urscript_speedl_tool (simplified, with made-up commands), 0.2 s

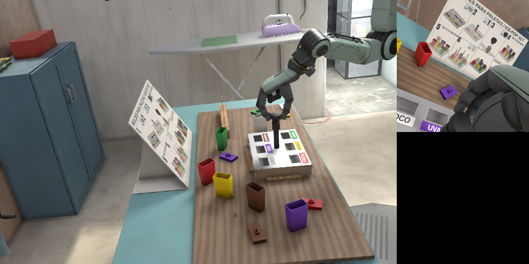R 198 541 1177, 0 100 0, -96 0 27, 29, tips 20 33 149, 31 81 150, 8 81 150, -14 51 67. Base. Camera 724, -5 44 90, 99 12 0

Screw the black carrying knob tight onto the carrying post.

speedl(in_tool([0.001, 0.002, 0.000, 0.00, -0.01, 1.41]), a=5)
rq_move(222)
set_thumb([0.000, 0.000, 0.000])
set_index([0.000, 0.000, 0.000])
set_middle([0.000, 0.000, 0.000])
set_ring([0.000, 0.000, 0.000])
set_base([0.000, 0.000, 0.00])
